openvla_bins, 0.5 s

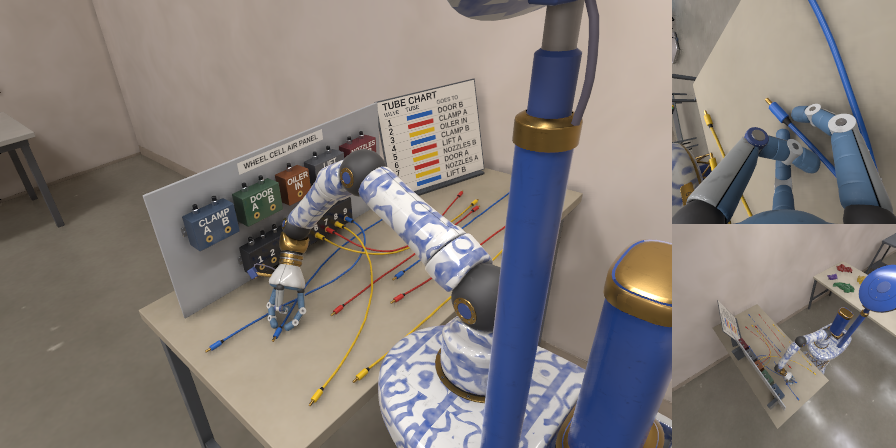R -139 251 1162, -15 98 -16, 28 20 94, 29, tips 0 28 102, 18 9 146, -17 8 146. Base. Camera 814, -9 -85 -51

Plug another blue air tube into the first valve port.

128 129 128 128 128 128 21 128 128 128 115 122 122 142 122 122 128 128 128
